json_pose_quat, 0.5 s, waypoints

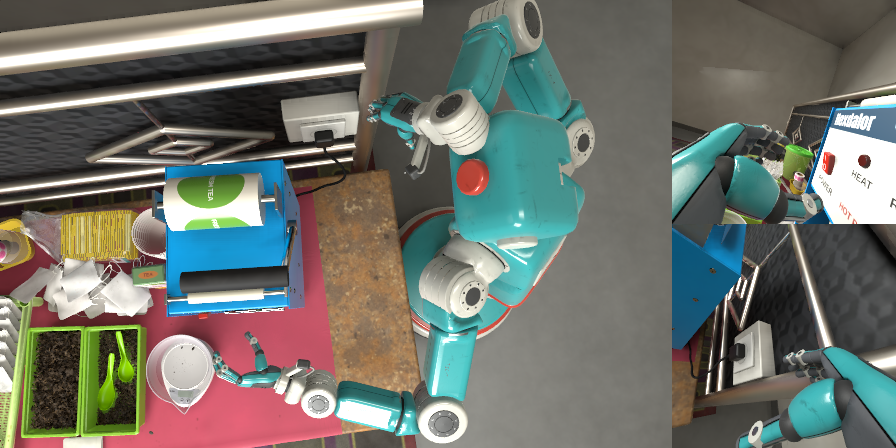R 307 22 445, 0 0 -100, 100 0 0, 63, tips 10 -8 81, 14 69 82, 3 70 83, -8 70 80, -19 69 68. L 307 436 323, 95 -30 -9, -31 -88 -36, 48, tips 10 -2 82, 14 -60 83, 2 -60 83, -8 -60 80, -18 -61 71. Camera 217 279 1166, 10 -13 -99, -79 -61 0
{"right": {"position": [0.307, 0.022, 0.445], "rotation": [0.001, 0.708, 0.707, 0.000], "gripper": 0.063, "thumb": [0.010, -0.008, 0.081], "index": [0.014, 0.069, 0.082], "middle": [0.003, 0.070, 0.083], "ring": [-0.008, 0.070, 0.080], "little": [-0.019, 0.069, 0.068]}, "left": {"position": [0.307, 0.436, 0.323], "rotation": [0.021, -0.696, 0.241, -0.676], "gripper": 0.048, "thumb": [0.010, -0.002, 0.082], "index": [0.014, -0.060, 0.083], "middle": [0.002, -0.060, 0.083], "ring": [-0.008, -0.060, 0.080], "little": [-0.018, -0.061, 0.071]}}

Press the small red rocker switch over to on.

{"right": {"rotation": [0.001, 0.707, 0.707, 0.001]}, "left": {"position": [0.346, 0.457, 0.333], "rotation": [0.028, -0.724, 0.227, -0.651], "index": [0.015, -0.060, 0.083], "middle": [0.002, -0.061, 0.083]}}
